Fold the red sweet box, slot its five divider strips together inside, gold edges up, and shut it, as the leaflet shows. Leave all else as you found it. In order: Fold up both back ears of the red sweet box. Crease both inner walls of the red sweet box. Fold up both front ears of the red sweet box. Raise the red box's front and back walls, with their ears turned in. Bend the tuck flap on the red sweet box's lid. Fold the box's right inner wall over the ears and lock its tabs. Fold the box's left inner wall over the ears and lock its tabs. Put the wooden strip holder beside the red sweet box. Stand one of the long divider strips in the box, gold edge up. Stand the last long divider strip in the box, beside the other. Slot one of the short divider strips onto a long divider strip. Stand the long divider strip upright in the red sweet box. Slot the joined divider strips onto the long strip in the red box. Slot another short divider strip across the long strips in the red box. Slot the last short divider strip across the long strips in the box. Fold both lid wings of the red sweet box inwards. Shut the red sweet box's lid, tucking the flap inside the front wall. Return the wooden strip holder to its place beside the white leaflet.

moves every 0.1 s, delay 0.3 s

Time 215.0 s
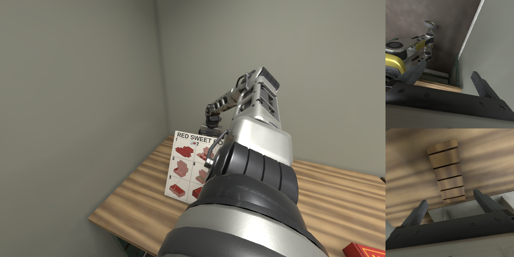C529 R525613399498600495592500462109e547519344 L412572176508597525405500530110e448539106 E431529

R497488497
R493473494
R489457491
R485447487
R483444483
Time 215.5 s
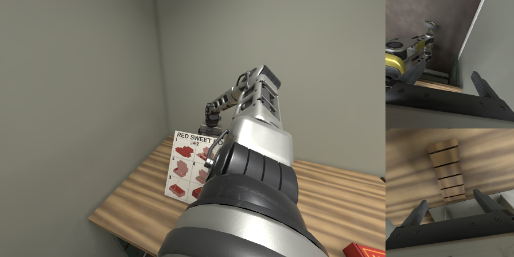C529 R523608398498600495592500462109e547515343 L412572176508597525405500530110e448539106 E431529

R482445480
R481447476
R479451472
R476457466
R474463460e508483478
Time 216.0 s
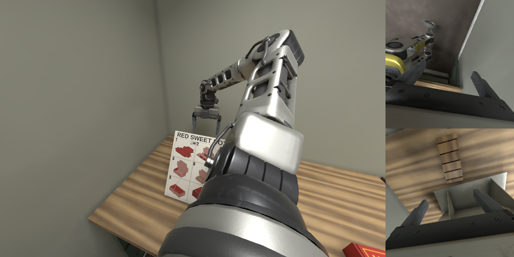C529 R514578388498600496592500462109e549497332 L412572176508597525405500530110e448539106 E431529

R472472455e518499485
R471482451e522513495
R470493449e515512499
R470501448e504504501
R469508447e499506507
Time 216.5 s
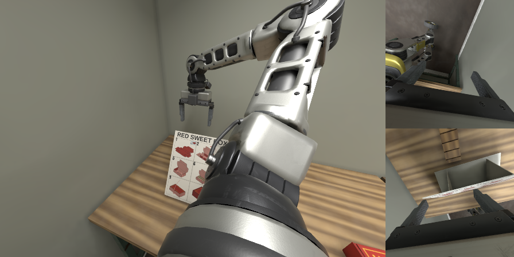C529 R499560365498600496592500462109e555492323 L412572176508597525405500530110e448539106 E431529

R468513448e492505512
R468516449e483499512
R469517451e475494512
R474515460e475494511
R481512472e479495509
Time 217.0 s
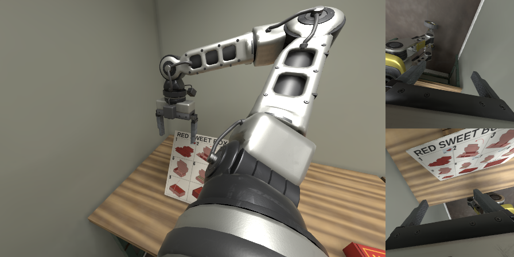C529 R483564337499600496592500462109e553493326 L412572176508597525405500530110e448539106 E431529

R490507485
hold
hold
hold
hold
